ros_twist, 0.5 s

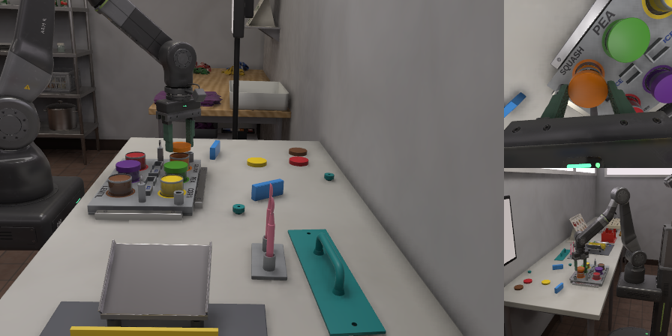R 430 111 949, 0 0 -100, -69 -72 0, 58. Base. Camera 558 -971 1268, 6 94 -33, 100 -5 4

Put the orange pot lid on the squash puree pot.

twist: {linear: {x: -0.001, y: -0.001, z: -0.024}, angular: {x: 0.00, y: 0.00, z: 0.02}}
gripper: {position: 0.055}
cmd_vel: {linear: {x: 0.000, y: 0.000}, angular: {z: 0.000}}
